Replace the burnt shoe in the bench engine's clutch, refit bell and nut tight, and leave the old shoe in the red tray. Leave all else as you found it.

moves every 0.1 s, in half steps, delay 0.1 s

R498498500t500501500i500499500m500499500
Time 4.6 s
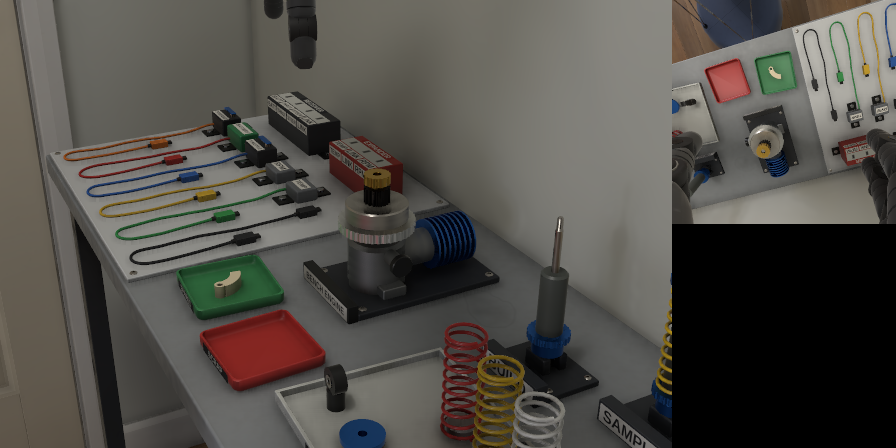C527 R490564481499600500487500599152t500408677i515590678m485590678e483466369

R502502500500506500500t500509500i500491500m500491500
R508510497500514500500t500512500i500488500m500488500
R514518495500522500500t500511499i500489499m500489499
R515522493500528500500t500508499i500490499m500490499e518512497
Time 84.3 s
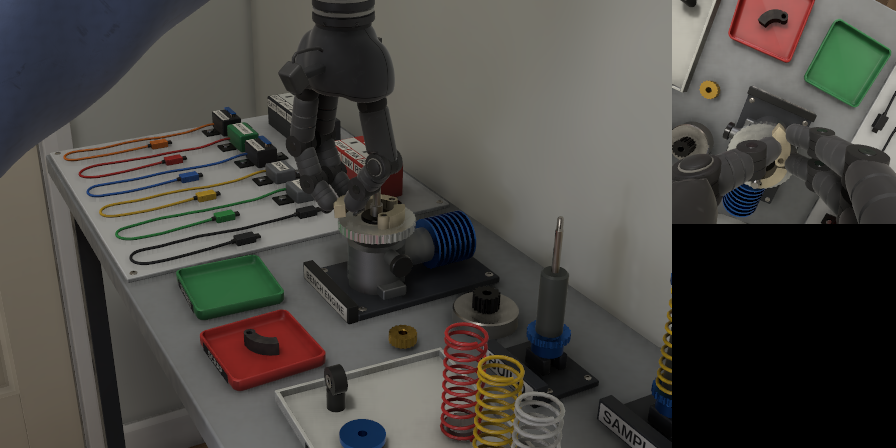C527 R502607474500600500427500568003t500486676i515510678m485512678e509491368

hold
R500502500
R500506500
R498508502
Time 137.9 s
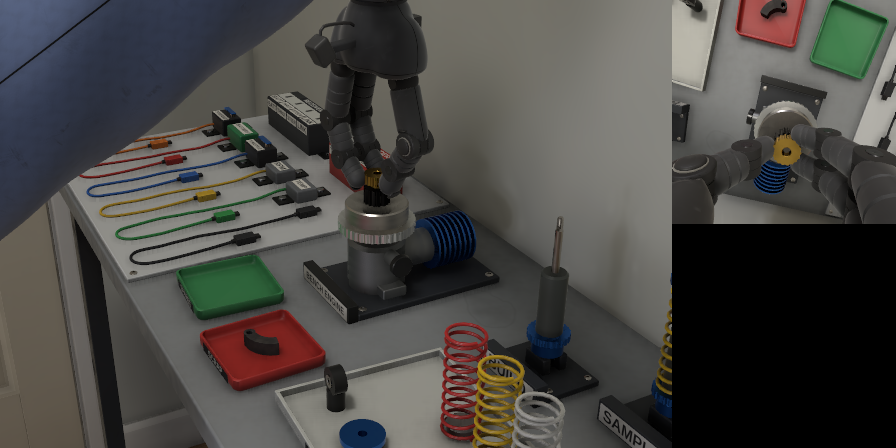C527 R511601474500600500446500584014t500481677i515516678m485518678e516499366

R496498502500594500500e498496500
R496498502500590500500e498496500
R498498502500590500500
R498498502500588500500e504508500
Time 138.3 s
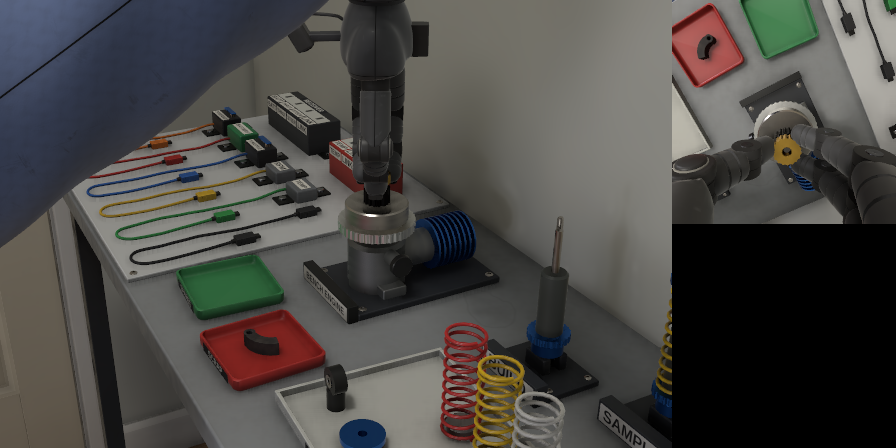C527 R510601474500600500514500599014t500481677i515516678m485518678e516500366

R498498502502582500500e480470498
R498498502502572500500e462444497
R498498500500550500500e466452499
R500498500500524500500
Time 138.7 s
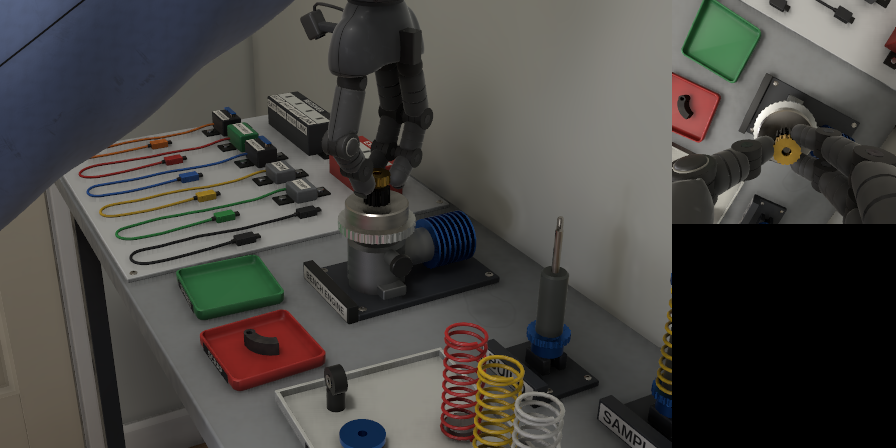C527 R510601474500600500568500574014t500481677i515516678m485518678e513495366

Rt500511496i500493497m500492497
Rt500510496i500494497m500493497
Rt500511496i500493497
R498498500500500500500i500492497m500492497
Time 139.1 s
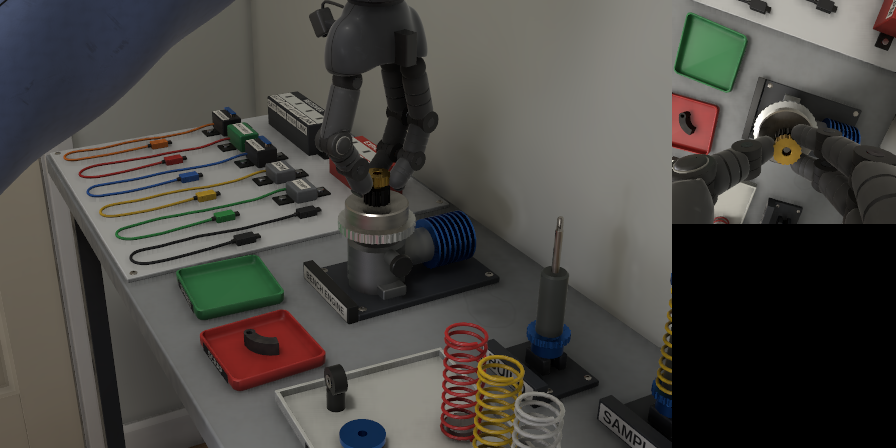C527 R510601474500600500575500566014t500481677i515516678m485518678e511493366

hold
hold
hold
R498498500
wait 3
Rt500508497i500494498m500494498
R500498500500498500500t500502499i500498499m500498499
Rt500499500i500501500m500501500
R500498500500492500500t500498500i500502500m500502500
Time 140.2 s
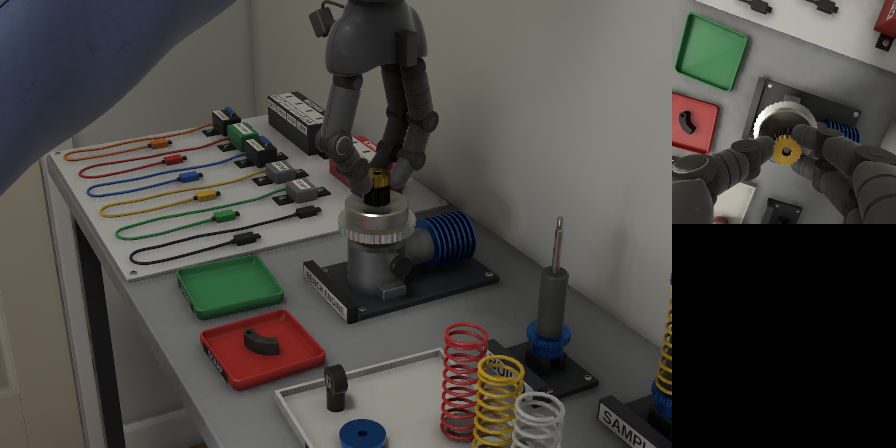C527 R510601474500600500575500567015t500480677i515517678m485518678e511493366

R500498500500464498500t500497500i500504500m500504500
R500498500500432498500t500496500i500505500m500505500e484480501
R498498500500412500500t500494499i500507500m500506500
R498498500500402500500m500504500e474470504
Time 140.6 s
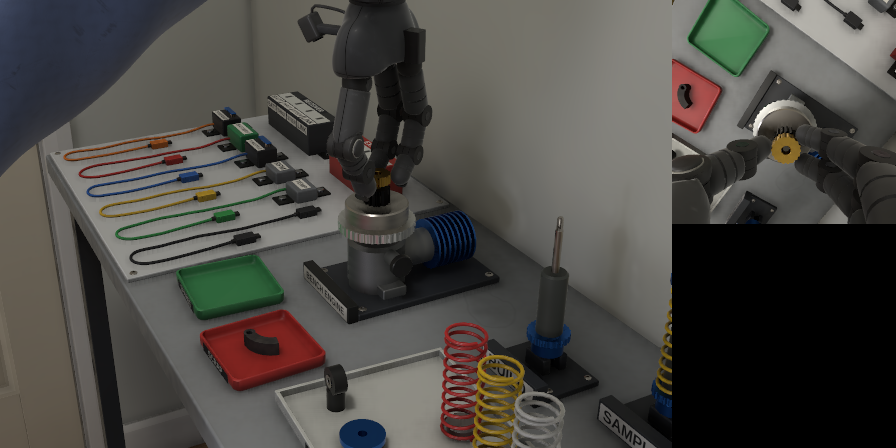C527 R510601474500600500548500588024t500476677i515521678m485523678e509490366

R500498500500398498500t500498500
R498498502500398498500
R498498502498398500500e469468508
R500498502498396500500
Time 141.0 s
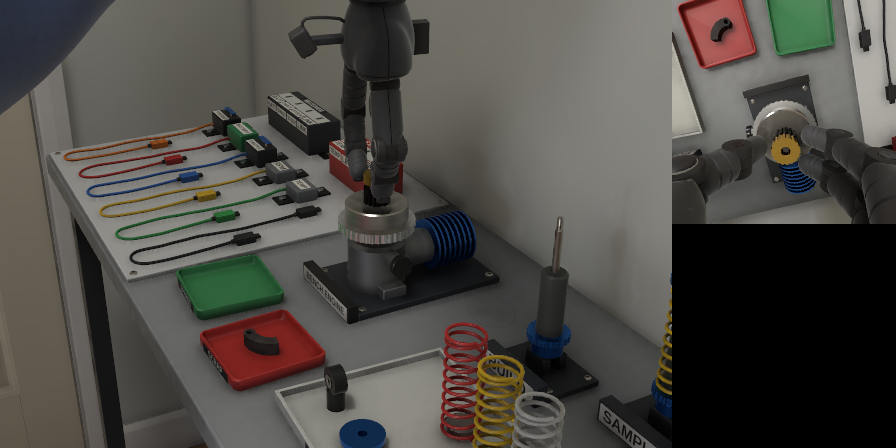C527 R510601474500600500485500599031t500472677i515526678m485526678e504484366

R498498502500396498500e465468509
R498498502500396500500
R500498502500398500500e463470511
R500498502500396500500
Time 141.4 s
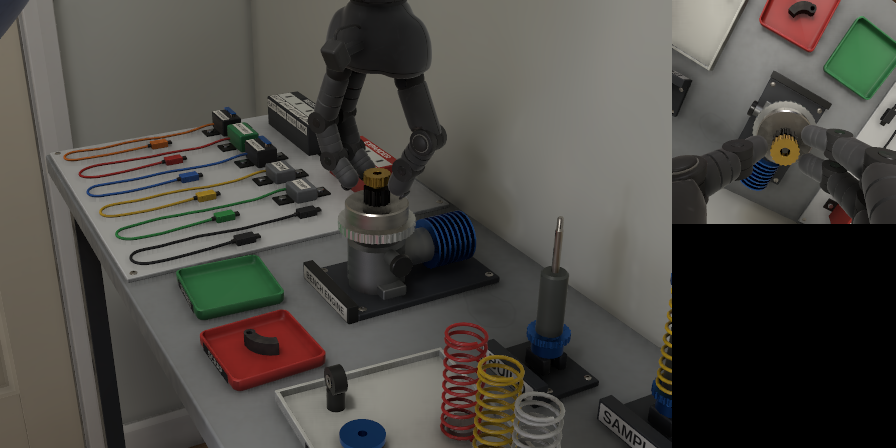C527 R511601474500600500415500553031t500473677i515526678m485526678e495477369

R498498502500394498500
R496498504500394498500e457470515
R496498502500394500500
R496498502500392500500e455472517
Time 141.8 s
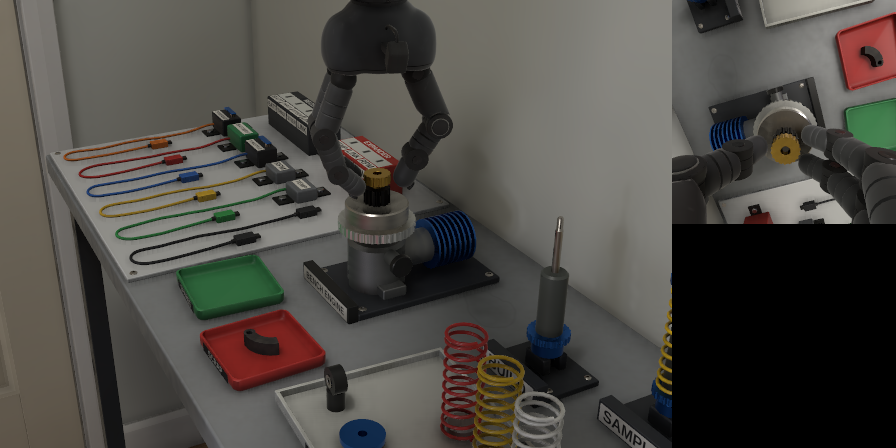C527 R511601475500600500402500478031t500473677i515526678m485526678e486470372

R498498502500392500500
R496498502500394498500
R496498500500394498500e454478522
R496498500500390500500
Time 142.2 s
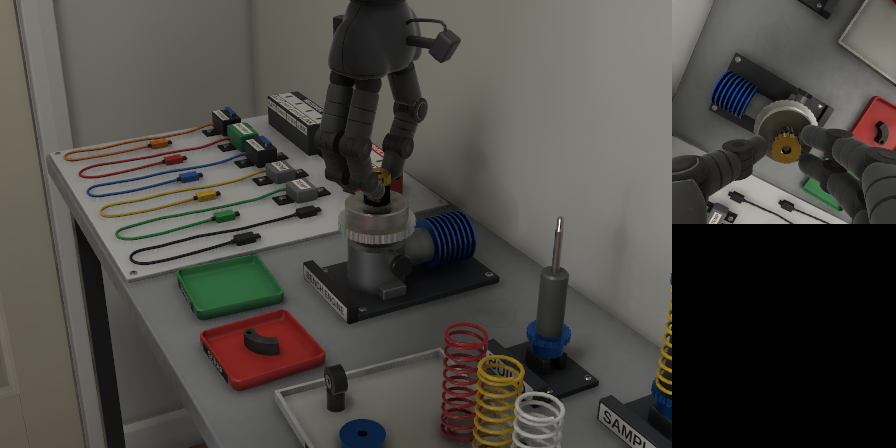C527 R510601475500600500447500415031t500473677i515526678m485526678e476464376

R498498500500388500500
R498498500500398500500e475492514
R496498500500408500500e490496507
R498498500500412500500e504502500
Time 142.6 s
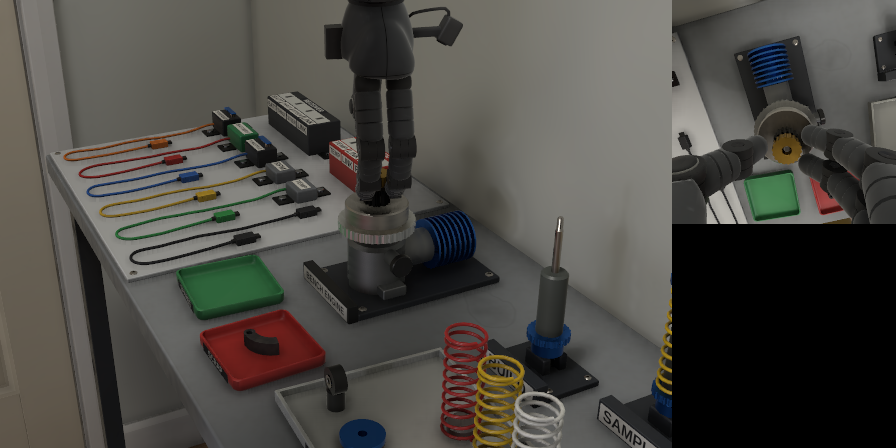C527 R510601475500600500523500403031t500473677i515526678m485526678e467460380

R498498500500414500500e508502497
R498498500500414500500e504502500
R496498498500414498500e506502498
R496498498500414498500e502502500
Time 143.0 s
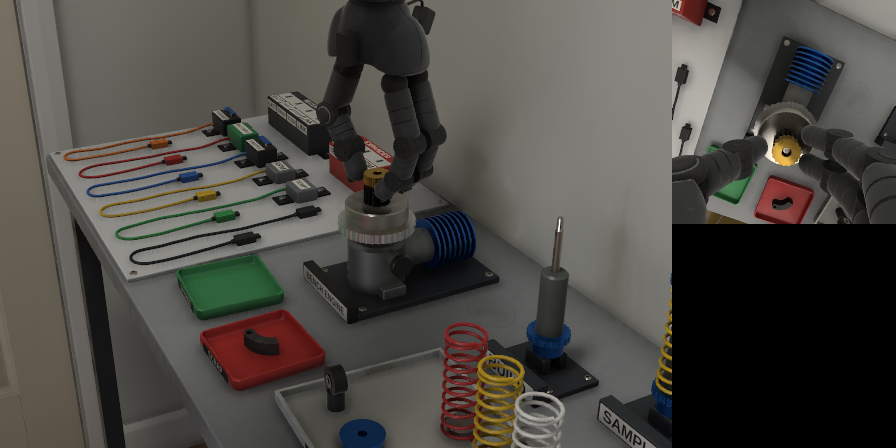C527 R510601475500600500577500436031t500473677i515526678m485526678e466460380

R498498498500412500500e502502502
R498498498498414500500e520508494
R498498500500422500500e539516483
R500500500500452500500e533514487
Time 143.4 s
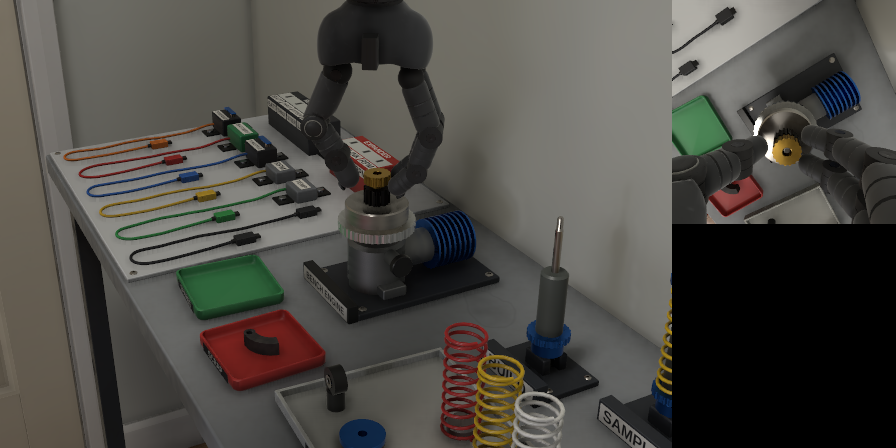C527 R510601475500600500599500487031t500473677i515526678m485526678e468460379

R498498500500480500500
hold
hold
hold
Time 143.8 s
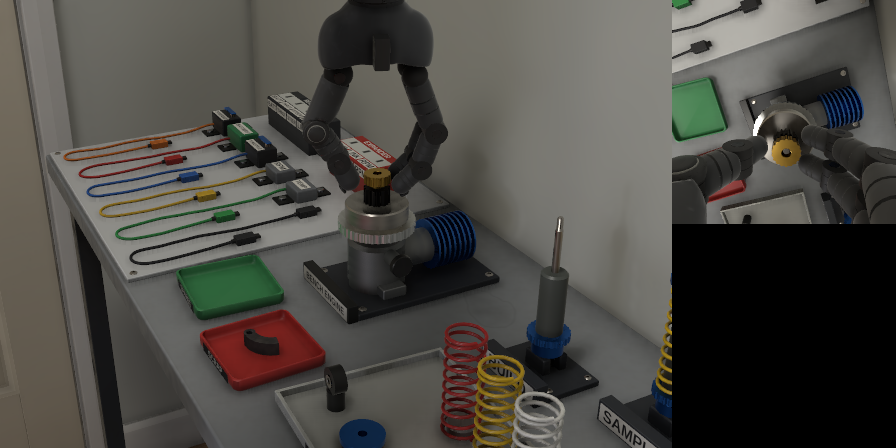C527 R510601475500600500600500509031t500473677i515526678m485526678e471461377

hold
R498498500500502500500t500506500i500495500m500495500
R498498500
R498498500500502498500t500506500i500495500m500495500
Rt500506500i500495500m500495500
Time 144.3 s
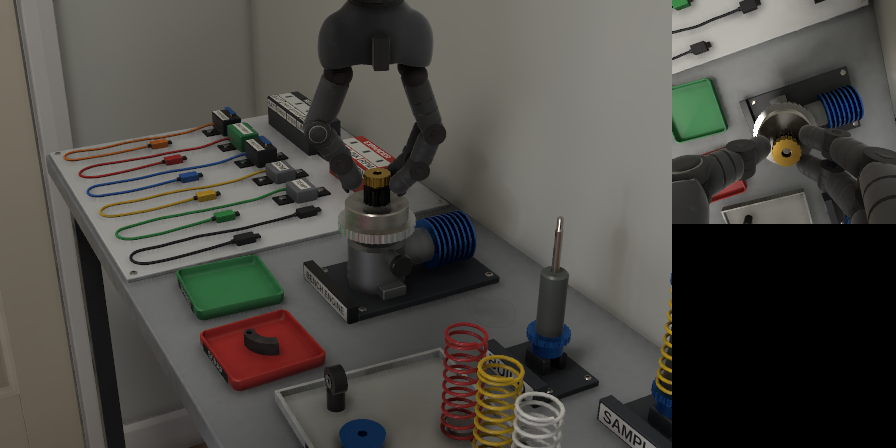C527 R510601475500600500600500508023t500477677i515523678m485522678e471461377

R498498500500502500500t500501500i500495500m500495500
Ri500495500m500499500
R498498500500502500500i500495500
R498498500500506500500t500515494i500492496m500490496
